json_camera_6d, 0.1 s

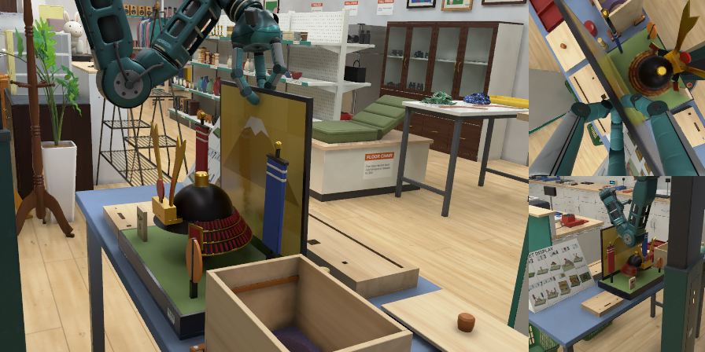R -4 -148 953, 11 99 -5, -83 12 54, 2, tips 0 -6 151, 13 8 153, -6 3 150. Base. Camera 1208, 5 -96 -26
{"arm": {"position": [-0.004, -0.148, 0.953], "rotation": [-0.545, 0.015, -0.838, -0.832, 0.115, 0.543], "gripper": 0.002, "thumb": [0.000, -0.006, 0.151], "index": [0.013, 0.008, 0.153], "middle": [-0.006, 0.003, 0.150]}, "base": [0.000, 0.000, 0.000]}

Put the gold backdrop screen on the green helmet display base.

{"arm": {"position": [-0.004, -0.146, 0.954], "rotation": [-0.545, 0.016, -0.838, -0.831, 0.116, 0.543], "gripper": 0.025, "thumb": [0.000, 0.016, 0.136], "index": [-0.020, -0.011, 0.127], "middle": [0.021, -0.012, 0.128]}, "base": [0.000, 0.000, 0.000]}
